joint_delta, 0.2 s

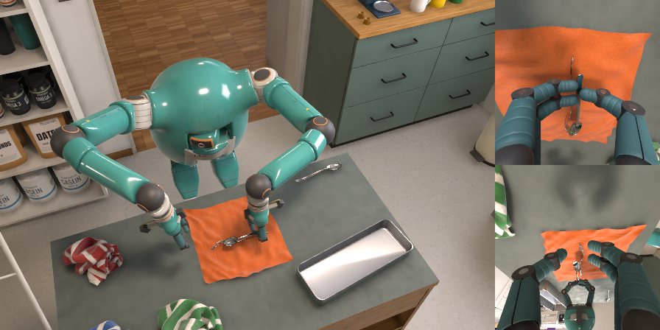R joints 141 73 -109 92 -52 73 39, 542 -191 989, -1 26 -97, -100 1 1, 30, tips 0 -24 146, 12 23 147, -12 23 146. L joints 118 42 -75 82 -83 92 66, 549 37 908, 0 0 -100, 100 0 0, 2, tips 0 11 130, 12 -8 131, -12 -7 131. Torso joints 388. Base. Camera 1252 -234 2101, -62 21 -76, 33 94 -1

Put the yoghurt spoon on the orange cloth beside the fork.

R500500500500500500500501t500500500i500500500m500500500 L493494497501492490504498t500493495i500502499m500503499 B500500500
